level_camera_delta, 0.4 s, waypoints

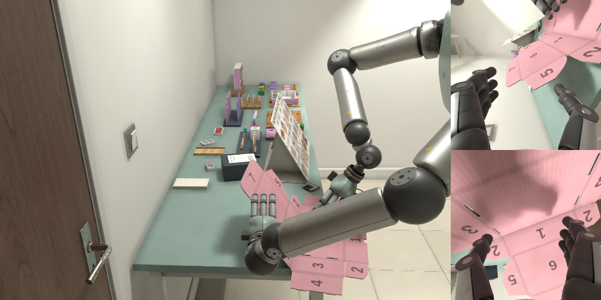R 280 745 1175, -57 82 1, -38 -25 -89, 118, tips 0 -69 145, 23 69 147, 0 67 147, -23 67 147. L 75 633 983, 10 18 98, -1 98 -18, 99, tips 0 59 144, 23 -57 147, 0 -57 147, -23 -57 147. Base. Camera 814, -2 40 92, 100 5 0

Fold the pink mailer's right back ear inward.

R505468535473490491501t500499500i500500500m500500500r500500500 L569483493466501503500t500500500i500500500m500500500r500500500 B500500500
